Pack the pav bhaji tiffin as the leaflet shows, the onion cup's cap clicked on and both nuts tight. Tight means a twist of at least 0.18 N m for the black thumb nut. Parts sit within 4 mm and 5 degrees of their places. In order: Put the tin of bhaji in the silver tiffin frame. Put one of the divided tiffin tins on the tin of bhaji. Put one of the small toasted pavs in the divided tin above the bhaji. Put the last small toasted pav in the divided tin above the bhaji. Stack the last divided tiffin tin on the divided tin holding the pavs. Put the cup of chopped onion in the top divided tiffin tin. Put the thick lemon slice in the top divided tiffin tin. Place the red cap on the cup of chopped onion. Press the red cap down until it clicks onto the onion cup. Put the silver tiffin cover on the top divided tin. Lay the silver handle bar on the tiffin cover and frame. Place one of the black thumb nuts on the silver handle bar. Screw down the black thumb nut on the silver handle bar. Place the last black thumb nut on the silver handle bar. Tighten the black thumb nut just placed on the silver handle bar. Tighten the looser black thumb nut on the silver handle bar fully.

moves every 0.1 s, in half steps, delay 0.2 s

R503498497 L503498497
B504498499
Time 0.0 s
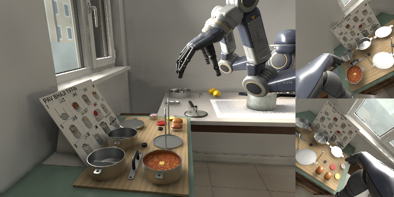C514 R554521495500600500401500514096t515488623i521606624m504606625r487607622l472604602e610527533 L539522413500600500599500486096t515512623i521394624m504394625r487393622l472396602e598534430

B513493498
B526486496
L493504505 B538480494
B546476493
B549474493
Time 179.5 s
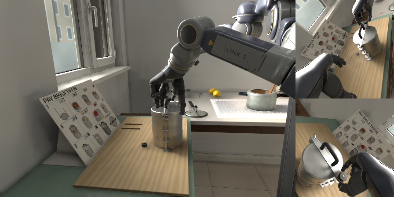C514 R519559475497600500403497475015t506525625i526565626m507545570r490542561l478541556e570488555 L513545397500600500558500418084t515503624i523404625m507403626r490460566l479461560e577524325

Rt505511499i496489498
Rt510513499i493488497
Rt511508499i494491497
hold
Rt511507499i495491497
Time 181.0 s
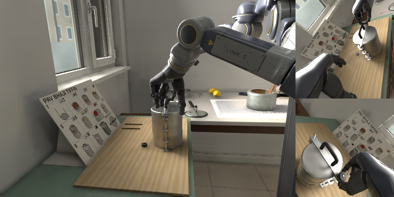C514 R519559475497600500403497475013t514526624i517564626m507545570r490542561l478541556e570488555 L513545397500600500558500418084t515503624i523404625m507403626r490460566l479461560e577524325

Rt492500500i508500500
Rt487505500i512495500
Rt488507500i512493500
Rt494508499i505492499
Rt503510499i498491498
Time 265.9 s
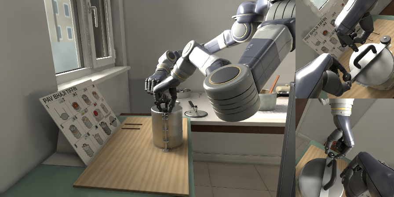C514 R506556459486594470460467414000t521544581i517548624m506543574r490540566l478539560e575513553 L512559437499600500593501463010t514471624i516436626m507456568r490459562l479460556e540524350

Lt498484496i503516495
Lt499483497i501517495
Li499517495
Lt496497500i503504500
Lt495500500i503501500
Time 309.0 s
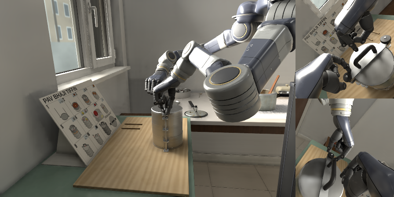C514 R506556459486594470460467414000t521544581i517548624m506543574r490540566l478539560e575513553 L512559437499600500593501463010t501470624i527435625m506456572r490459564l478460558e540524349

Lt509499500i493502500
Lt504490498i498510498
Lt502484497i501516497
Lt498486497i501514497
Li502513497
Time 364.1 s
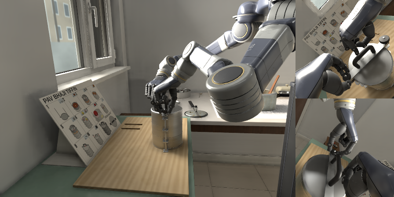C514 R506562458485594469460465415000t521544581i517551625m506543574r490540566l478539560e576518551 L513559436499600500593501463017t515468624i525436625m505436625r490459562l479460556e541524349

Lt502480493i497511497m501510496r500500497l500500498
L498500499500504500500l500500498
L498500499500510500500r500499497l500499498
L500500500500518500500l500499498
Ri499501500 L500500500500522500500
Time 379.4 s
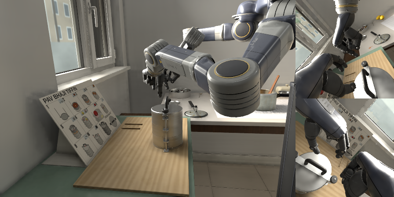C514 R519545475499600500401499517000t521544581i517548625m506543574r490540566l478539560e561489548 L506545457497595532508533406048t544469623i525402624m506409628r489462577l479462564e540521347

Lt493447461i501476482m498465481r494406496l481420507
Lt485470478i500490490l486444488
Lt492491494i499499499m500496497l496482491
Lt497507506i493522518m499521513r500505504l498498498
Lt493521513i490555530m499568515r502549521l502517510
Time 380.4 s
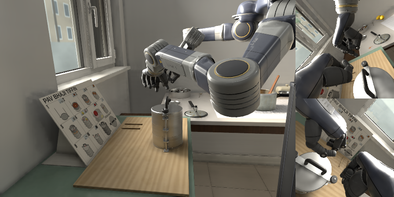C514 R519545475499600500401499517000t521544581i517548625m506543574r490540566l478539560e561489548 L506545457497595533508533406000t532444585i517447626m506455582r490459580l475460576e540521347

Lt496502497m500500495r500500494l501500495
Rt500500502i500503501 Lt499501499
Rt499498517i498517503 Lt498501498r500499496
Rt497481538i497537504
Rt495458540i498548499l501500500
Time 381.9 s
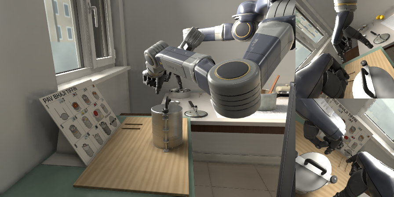C514 R519545475499600500401499517062t516495624i516601625m506543575r490540566l478539560e561489548 L506547457497595533508533406000t521456580i517452624m506457574r490460566l478461560e541521347

R501536498t500511500i500490500e498518499 L503552500
R501544498t500513500i500489500e498522496 L503544500
R503542500t500510500i500489500e500522497 L501532498
R503534500t500502500i500490500e500516497 L503524500
R503526500t500502500i500495500 L503520500i500502500
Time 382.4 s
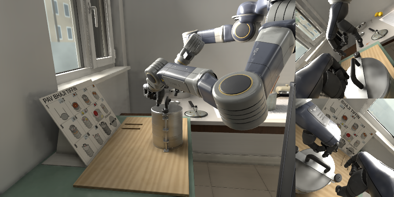C514 R519555475500600500401499517030t515517625i515580626m506543575r490540566l478539560e561494547 L506561457497594533509533406000t521456580i517452624m506457574r490460566l478461560e545529348

R500520500t500502500i500496500 L503526500
R500512500t500499500 L503526500i500501500
Rt501504499i501493499m500500499r500500499l501500499 Li500499500
Rt500501500i500499500m500501500r501500500l501500500 L502526501496502499500
Rm500501500r501500500
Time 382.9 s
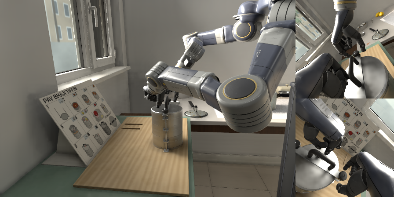C514 R519559475499600500401499517025t515518625i515574626m506543574r490540566l478539560e561497547 L506561457496594534509535407000t521456580i517452624m506457574r490460566l478461560e546530348

Rm500500501r500500501
Rr499500500 Li500501500
hold
R497500503 Li500502500
Li500501500
R497500503 Li500499500
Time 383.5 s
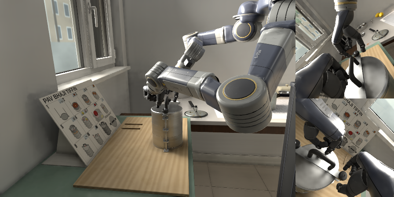C514 R519559475499600500401499517024t515520625i515573626m506544575r490540566l479539560e561497547 L506561457496594535508535407000t521456580i517452624m506457574r490460566l478461560e546530349

hold
hold
Li500501500
Rt500506500i500494500 Li500502500
hold
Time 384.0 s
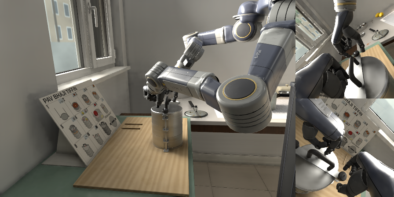C514 R519559475499600500401499517024t515520625i515573626m506544575r490540566l479539560e561497547 L506561457496594535508535407000t521456580i517452624m506457574r490460566l478461560e546530349

Rt500506500i500494500 L504526501i500501500
Rt500505500i500494500
Rt500505500i500494500
Rt500501500i500493500 Li500499500
Rt500503499i500496499
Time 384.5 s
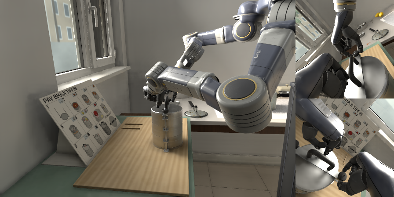C514 R519559475499600500401499517014t515526625i515566626m506543575r490540566l479539560e561497547 L506561457496594535508535407000t521456580i517452624m506457574r490460566l478461560e546530348

Rt501508498i501492497m500500498r500500499l500501499 Li500499500
Rt501513497i502489496m500500497r500500497l500500497 Li500499500
Rt501513496i502488496m500500497l501500497 Li500499500
Rm500500497r500500497l501500497
Rt501512497m500500497r500500497l501501497
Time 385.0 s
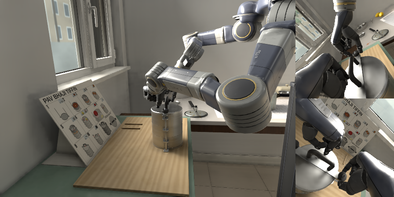C514 R519559475499600500401499517010t515528625i516563626m506544572r490540564l479539557e561497547 L506561457496594535509535407000t521456580i517453624m506457574r490460566l478461560e546530349

Rm500500497
Rm500500497r500500497l500500498
Rm500500497r500501497l500500498
hold
Rm500500497r500501498l500501498
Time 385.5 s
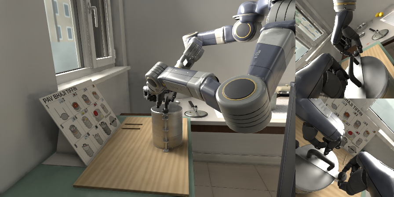C514 R519559475499600500401499517011t515528624i516563626m506544568r490540559l479540553e561497547 L506561457496594535509535407000t521456580i517453624m506457574r490460566l478461560e546530349

hold
Rm500500497r500501498l500501499
hold
Li500498501
Rm500501499r500502499l500501499
hold
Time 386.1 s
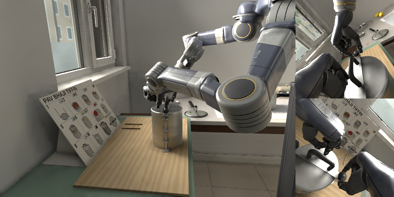C514 R519559475499600500401499517011t515528624i516563626m506544563r490542556l478541551e561497547 L506561457496594535509535407000t521456580i517453624m506457574r490460566l478461560e546530349

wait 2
Rt501506498i501494498m500500501r500499501l500500501
Rt500496500i500504500m500500502r500499502l500499502
Rt498495500i502504500m500499503r500499503
Rt493497500i507502500m500499503l501499502
Rt488502500i512498500r500500502
Rt486507500i513494500m500500502l501500502 Li499500500
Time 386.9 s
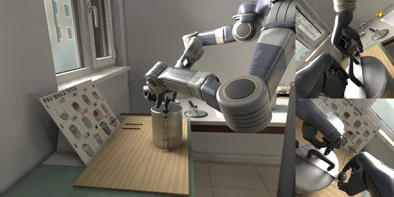C514 R519559475499600500401499517016t514524624i517567625m506544565r490542558l478541552e561497547 L506561457496594535508535407000t521456580i517451625m506457574r490460566l478461560e546530348

Rt491509500i509493500r500500501 Li500501500
Rt498510500i501491499m500500502r500500501
Rt507511499i495489497
Rt510512499i493487497r500500501
Rt511507500i494491498l500500501 Li500501499
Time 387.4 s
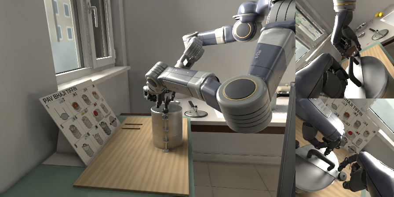C514 R519559475499600500401499517002t500534624i530558625m506544568r490542560l479541555e561497547 L506561457496594535508535407000t521456580i517451625m506457574r490460566l478461560e546530348

Ri494491497 Li500502499
Rt512507499i494491496
Rt512508498i494491496m500500501 Li499498501
Rt513508497i493491495 Li499499501
Rt513509497i492490496r500500501 Li500501500
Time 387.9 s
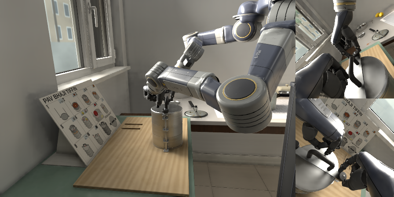C514 R519559475499600500401499517003t503533625i527559626m506544569r490542561l478541555e561497547 L506561457496594535508535407000t521456580i517451625m506457574r490460566l478461560e546530348

Rt513511497i493489496 Li500503499
Rt512512496i495488496
Rt510513496 Li500504499
Rt504499500i498501500
Rt503496500i499504500
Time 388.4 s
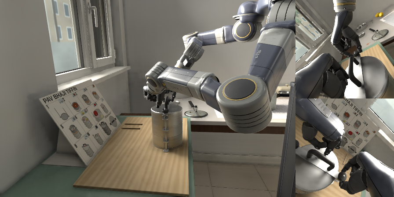C514 R519559475499600500401499517010t513528625i516563626m506544569r490542562l478541556e561497547 L506561457496594535508535407000t521456580i517452625m506457574r490460566l478461560e546530348

Rt502496500i499505500 Li500501500
Rt497497499i504503499
Rt489501500i510499500
Rt485506500i515495500 Li500503499
Rt486508500i513493500
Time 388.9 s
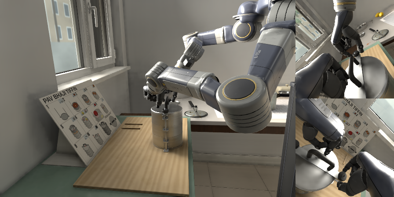C514 R519559475499600500401499517017t513524624i517567625m507544570r490542562l478541556e561497547 L506561457496594535508535407000t521456580i517451625m506457574r490460566l478461560e546530348

Rt494509500i505492499
Rt503511499i497489498
Rt510513499i493487497
Rt512507499i494490497
hold
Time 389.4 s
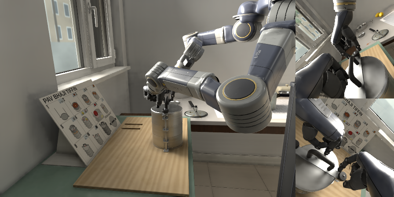C514 R519559475499600500401499517001t501535624i530557625m506544570r490542562l478541556e561497547 L506561457496594535508535407000t521456580i517452625m506457574r490460566l478461560e546530349

Rt511506499i494491496
Rt511507498i493492496
Rt512508498i493492496
Rt513509497i493491496
Rt513510497i494490496
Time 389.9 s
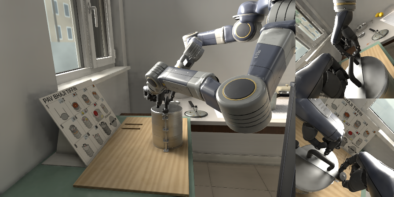C514 R519559475499600500401499517004t503533624i526559626m506544570r490542562l478541556e561497547 L506561457496594535508535407000t521456580i517452625m506457574r490460566l478461560e546530349

Rt513511497i495489496 Li501504498
Rt512512497
Rt508499500i497501500
Rt507497500i498504500 Li500502499
Rt505496500i498506500 Li501505498
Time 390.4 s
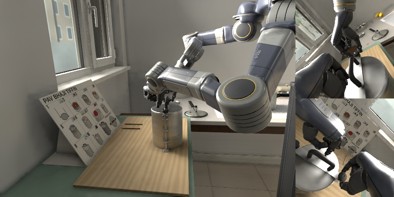C514 R519559475499600500401499517010t510528624i517562626m506544570r490542562l478541556e561497547 L506561457496594535508535407000t521456580i517451625m506457574r490460566l478461560e546530349

Rt499497500i501504500 Li499500500
Rt492500500i508501500 Li501506498
R500500500t486504500i514496500 Li500501500
Rt485508500i514493500 Li501507498
Rt491509500i508492500
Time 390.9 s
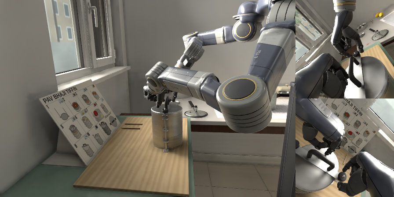C514 R519559475499600500401499517017t510524625i520567626m506544570r490542562l478541556e561497547 L506561457496594535508535407000t521456580i517450625m506457574r490460566l478461560e546530349

Rt500510500i500490499 Li501507497
Rt508512499i494488497 Li501507497
Rt511512498i493488496 Li501507497
Rt511507499i494491497 Li501506498
Rt511506499 Li501505498
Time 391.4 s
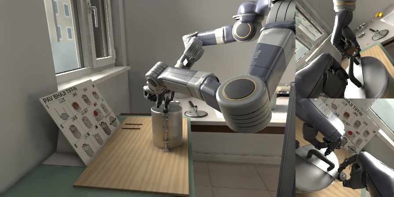C514 R519559475499600500401499517001t501535625i529557626m506544570r490542562l478541556e561497547 L506561457496594535508535407000t521456580i517451625m506457574r490460566l478461560e546530349

Rt511506499i494491496 Li501506498
Rt512507498i493491496 Li501507497
Rt514508498 Li501508497
Rt515509498i494491496
Rt514510497i494490496
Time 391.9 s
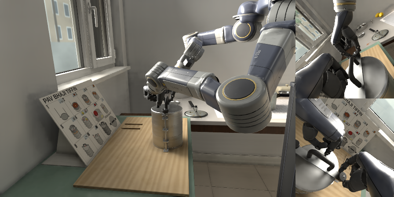C514 R519559475499600500401499517004t503532624i524559626m506544570r490542562l478541556e561497547 L506561457496594535508535407000t521456580i517452625m506457574r490460566l478461560e546530349

Rt513511497
Rt512512497i497489496
Rt507498500i498503500
Rt506495500i499506500
Rt504495500i501506500
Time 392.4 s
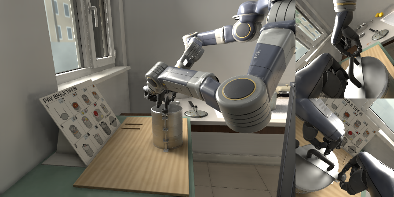C514 R519559475499600500401499517009t510528624i516562626m506544570r490542562l478541556e561497547 L506561457496594535508535407000t521456580i517452624m506457574r490460566l478461560e546530349

Rt496498500i505503500
Rt489502500i511498500
Rt485507500i513494500
Rt489509500i510492500
Rt497509500i503491499
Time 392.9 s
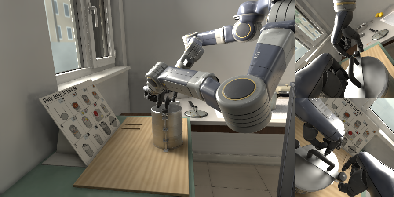C514 R519559475499600500401499517015t506525625i524566626m506544570r490542562l478541556e561497547 L506561457496594535508535407000t521456580i517452625m506457574r490460566l478461560e546530349

Rt506511499i497489498
Rt510512499i493488497
Rt511507499i494491497
hold
hold
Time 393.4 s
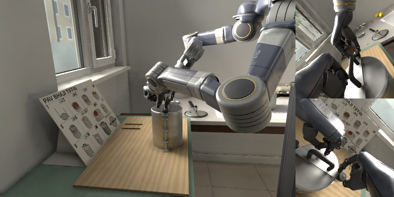C514 R519559475499600500401499517001t501535624i529557626m506544570r490542562l478541556e561497547 L506561457496594535508535407000t521456580i517452625m506457574r490460566l478461560e546530349

Rt510507500i495492497
Rt511508499
Ri495491496
Ri495491496 Li501507497
Rt511508498
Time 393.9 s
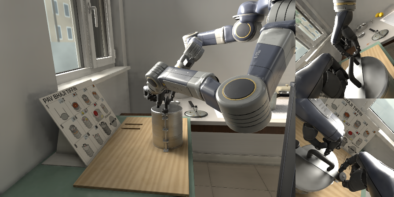C514 R519559475499600500401499517003t502533624i527558626m506544570r490542562l478541556e561497547 L506561457496594535508535407000t521456580i517452624m506457574r490460566l478461560e546530349

hold
Rt503497500i500501500
Rt501495501i502504500
Rt500495501i503505500
Rt499497501i503502500
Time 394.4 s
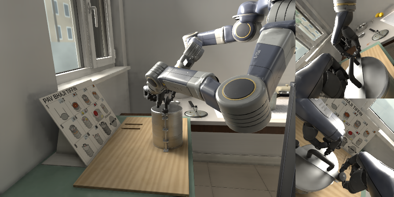C514 R519559475499600500401499517006t503531624i525561626m506544570r490542562l478541556e561497547 L506561457496594535508535407000t521456580i517452624m506457574r490460566l478461560e546530349

Rt497500500i504499500
Rt495503500i504497500
Rt495504500i504496500
Rt499505500i501495499
Rt505508499i497492498
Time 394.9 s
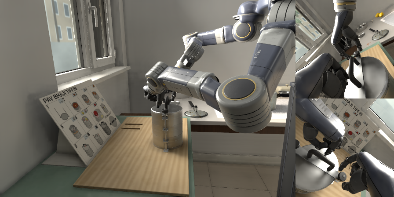C514 R519559475499600500401499517010t500528624i530562626m506544570r490542562l478541556e561497547 L506561457496594535508535407000t521456580i517452625m506457574r490460566l478461560e546530349

Rt510512499i493489497
Rt510511499i493489497
Rt510507500i494492498
hold
Rt510507500
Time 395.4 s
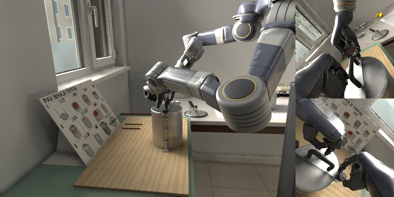C514 R519559475499600500401499517001t501535624i529557625m506544570r490542562l478541556e561497547 L506561457496594535508535407000t521456580i517452625m506457574r490460566l478461560e546530349

hold
Rt510507499
Rt511507499 Li501508497
hold
Li502509497
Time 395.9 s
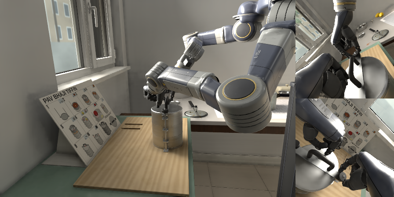C514 R519559475499600500401499517002t502534625i527558626m506544570r490542562l478541556e561497547 L506561457496594535508535407000t521456580i517452625m506457574r490460566l478461560e546530349

Ri496491496
Rt505507499i497493497
Rt500501500i501500499 Li501507497
Rt497497500i503504500 Li500507497
Rt499495500i501505500
